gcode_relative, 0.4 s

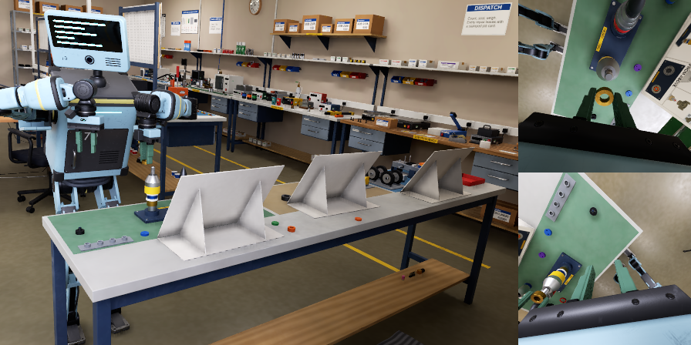R 502 -157 1090, 1 0 -100, -59 -80 -1, 36. L 564 38 1054, 0 0 -100, 99 17 0, 31. Base. Camera 2032 -563 1438, -77 59 -25, 59 80 9

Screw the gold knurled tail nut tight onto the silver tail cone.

T1 G91 G1 X0.0 Y0.0 Z0.0 A0.0 B0.0 C0.0 S36.1
T2 G91 G1 X-3.7 Y28.5 Z-13.6 A-0.2 B0.3 C3.3 S0.0
